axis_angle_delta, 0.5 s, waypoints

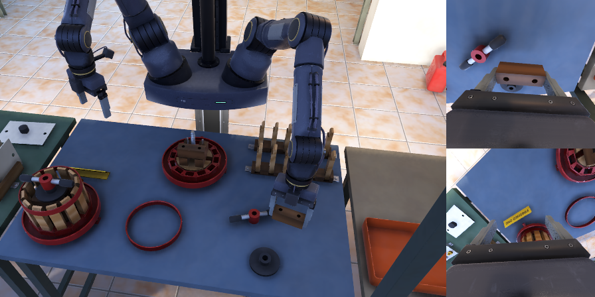R 393 -309 247, -1 0 -100, 56 83 -1, 100. L 645 276 84, 20 -7 -98, 36 93 1, 87. Base. Camera 1242 119 931, -71 -3 -70, -5 100 0

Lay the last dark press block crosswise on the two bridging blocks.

right position: 0.0 0.0 0.0
left position: -13.4 -14.3 7.6; rotation: -0.04 0.07 1.00 7.4; gripper: 7.7
base: 0.0 0.0 0.0
